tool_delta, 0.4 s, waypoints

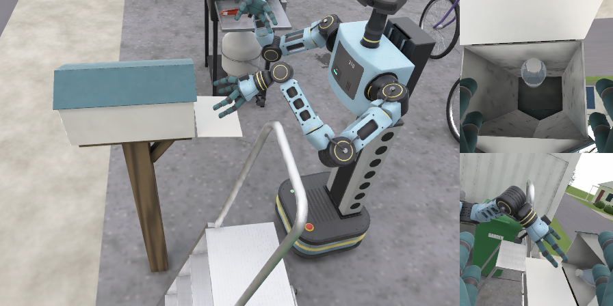R 120 673 1289, -1 7 -100, -94 -35 -1, 112, tips 19 -66 131, 19 66 131, -19 66 131, -19 -66 131. L -1 810 1011, -87 49 -2, 2 -1 -100, 110, tips 19 63 131, 19 -63 131, -19 -63 131, -19 63 131. Camera 1965, 3 73 69, 100 -4 0

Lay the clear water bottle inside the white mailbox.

R500500500500500500500 L500499493500501500499t500500500i500500500m500500500
